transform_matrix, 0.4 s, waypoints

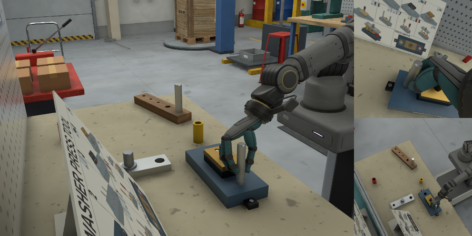R 587 315 67, 12 41 -91, 96 -29 0, 10, tips 13 26 104, 20 49 105, 6 50 105. Base. Camera 928 846 442, -33 -86 -38, -93 37 -3
matrix: 0.260 0.958 0.120 0.587 0.868 -0.287 0.406 0.315 0.423 -0.001 -0.906 0.067; gripper: 0.010; thumb: 0.013 0.026 0.104; index: 0.020 0.049 0.105; middle: 0.006 0.050 0.105
base: 0.000 0.000 0.000

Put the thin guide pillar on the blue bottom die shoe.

matrix: 0.261 0.958 0.119 0.587 0.868 -0.287 0.405 0.316 0.422 -0.002 -0.907 0.064; gripper: 0.009; thumb: 0.013 0.025 0.104; index: 0.020 0.050 0.105; middle: 0.006 0.051 0.105
